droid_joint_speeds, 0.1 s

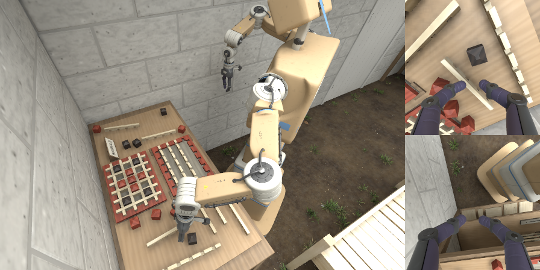R joints 103 14 -110 103 -71 8 39, 360 -136 980, 0 0 -100, -76 65 0, 20, tips 0 -19 146, 0 18 147. L joints 102 120 -116 90 -66 -5 -3, 98 672 893, 11 5 -99, -46 89 0, 21, tips 0 19 146, 0 -19 147. Torso joints 580. Base. Camera -111 870 1718, 37 -58 -73, -84 -55 1

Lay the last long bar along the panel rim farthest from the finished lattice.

[0.00, 0.00, 0.00, 0.00, 0.00, 0.00, 0.00, 0.83, 0.000, 0.000, 0.000, 0.000, 0.000, 0.000, 0.33, 0.10, -0.05, -0.62, -0.13, 0.01, 0.07, 0.84, 0.000, 0.000, 0.000, 0.000, 0.000, 0.000, -0.001, 0.000, 0.000, 0.00]
